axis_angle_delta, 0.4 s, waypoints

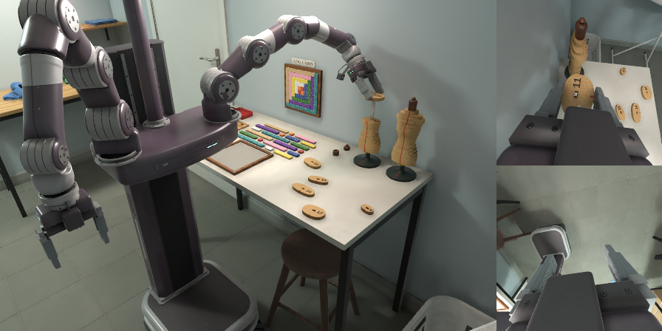R 307 -400 1006, 0 0 -100, 0 -100 0, 94. L 323 710 1056, 67 -6 -74, -10 -100 -1, 58. Base. Camera 1003 -499 1514, -67 56 -49, 67 74 -6

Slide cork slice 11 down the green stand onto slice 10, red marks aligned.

right position: 0.0 0.1 0.0
left position: 0.0 0.0 -6.5; rotation: -0.70 0.21 -0.68 0.5; gripper: 4.8
base: 0.1 0.0 0.0
